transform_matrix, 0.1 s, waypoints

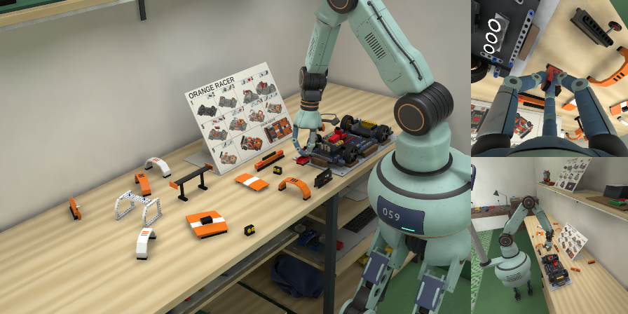R -32 -398 70, 16 1 -99, 99 5 16, 2, tips 0 -13 146, 5 4 145, -5 4 146. Base. Camera 1341 630 928, -63 -63 -45, -68 73 -5
matrix: -0.055 0.986 0.156 -0.032 0.998 0.054 0.012 -0.398 0.003 0.156 -0.988 0.070; gripper: 0.002; thumb: 0.000 -0.013 0.146; index: 0.005 0.004 0.145; middle: -0.005 0.004 0.146
base: 0.000 0.000 0.000

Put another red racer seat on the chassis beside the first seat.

matrix: -0.049 0.987 0.153 -0.032 0.999 0.047 0.020 -0.398 0.012 0.154 -0.988 0.077; gripper: 0.016; thumb: 0.000 0.008 0.133; index: -0.018 -0.011 0.126; middle: 0.018 -0.010 0.126
base: 0.001 0.000 0.000
